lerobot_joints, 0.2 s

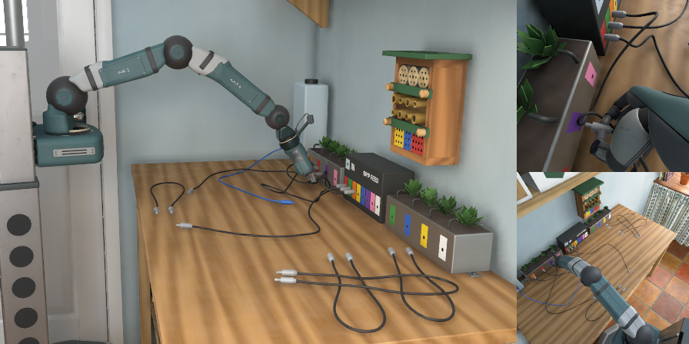R joints 15 62 67 23 111, 790 -175 32, 69 39 -61, -17 -73 -66, 0, tips 18 36 106, 18 58 108, 6 45 63. Torso joints 649. Base. Camera -168 -1844 479, 40 89 -22, 91 -41 2
{"j1.pos": 15.5, "j2.pos": 61.9, "j3.pos": 66.7, "j4.pos": 23.4, "j5.pos": 110.7, "grip.pos": 0, "thumb_x.pos": 17.7, "thumb_y.pos": 36.4, "thumb_z.pos": 106.0, "index_x.pos": 18.3, "index_y.pos": 57.8, "index_z.pos": 108.1, "middle_x.pos": 6.2, "middle_y.pos": 44.7, "middle_z.pos": 63.3, "t1.pos": 648.7, "forward.pos": 0.0, "left.pos": 0.0, "turn_left.pos": 0.0}

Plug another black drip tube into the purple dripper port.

{"j1.pos": 15.3, "j2.pos": 63.2, "j3.pos": 63.2, "j4.pos": 26.3, "j5.pos": 111.9, "grip.pos": 0, "thumb_x.pos": 21.8, "thumb_y.pos": 60.9, "thumb_z.pos": 87.7, "index_x.pos": 23.9, "index_y.pos": 34.0, "index_z.pos": 89.6, "middle_x.pos": 6.2, "middle_y.pos": 44.9, "middle_z.pos": 64.0, "t1.pos": 648.7, "forward.pos": 0.0, "left.pos": 0.0, "turn_left.pos": 0.0}
